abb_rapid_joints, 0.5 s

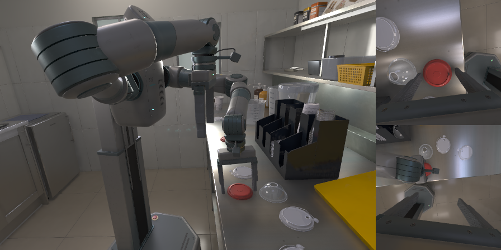R joints 112 63 -90 132 -69 98 -110, 423 -307 303, 0 0 -100, 0 -100 0, 128. L joints 84 -11 -106 81 -98 76 18, 519 -196 17, 7 2 -100, -97 -24 -8, 108. Torso joints 755. Base. Camera 543 -890 494, -28 91 -30, 96 27 -6
T_ROB_R: MoveAbsJ [112.1,62.9,-89.7,131.6,-69.2,98.1,-109.8], vmax, fine, tool0;
T_ROB_R: g_MoveTo 128.0;
T_ROB_L: MoveAbsJ [84.1,-11.0,-106.0,80.9,-98.0,75.7,18.4], vmax, fine, tool0;
T_ROB_L: g_MoveTo 108.1;
Set_torso [755.4];
Set_base [0.0,0.0,0.0];

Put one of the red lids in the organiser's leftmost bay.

T_ROB_L: MoveAbsJ [84.2,-11.1,-106.1,80.9,-98.1,75.7,18.4], vmax, fine, tool0;
T_ROB_L: g_MoveTo 87.0;
Set_base [-0.1,0.0,0.0];
